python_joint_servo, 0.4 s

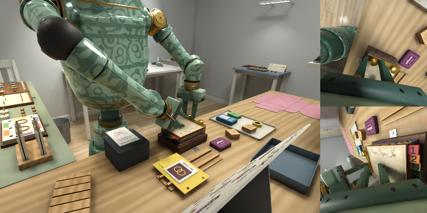R joints 84 7 -129 87 -116 -9 -71, 391 134 897, 0 84 -54, -1 -54 -84, 25. L joints 28 38 -42 120 95 -135 -156, 359 206 893, 1 0 -100, 98 20 1, 33. Torso joints 390. Base. Camera 834 -365 1212, -71 60 -36, 64 77 3
right.servo_j([1.474, 0.124, -2.243, 1.521, -2.032, -0.151, -1.244])
right.gripper.move(0.025)
left.servo_j([0.483, 0.661, -0.740, 2.087, 1.652, -2.348, -2.722])
left.gripper.move(0.033)
torso.move(0.390)
base.move(0.000, 0.000, 0.000)

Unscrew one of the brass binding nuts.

right.servo_j([1.474, 0.122, -2.245, 1.519, -2.032, -0.150, -1.243])
right.gripper.move(0.026)
left.servo_j([0.493, 0.671, -0.753, 2.089, 1.650, -2.334, -2.291])
left.gripper.move(0.000)
